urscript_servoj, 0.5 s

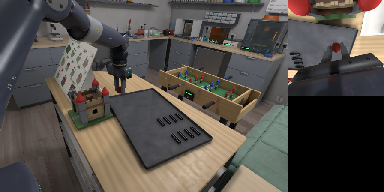R joints -30 52 56 0 72 17, 563 293 90, 1 0 -100, -23 97 0, 29. Torso joints 444. Base. Camera 238 -267 429, 56 66 -50, 78 -62 6
servoj([-0.5269, 0.9098, 0.9748, -0.0017, 1.2494, 0.2917])
rq_move(189)
set_torso([0.444])
set_base([0.000, 0.000, 0.0000])

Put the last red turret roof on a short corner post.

servoj([-0.5973, 0.6653, 1.1417, -0.0022, 1.3311, 0.3618])
rq_move(207)
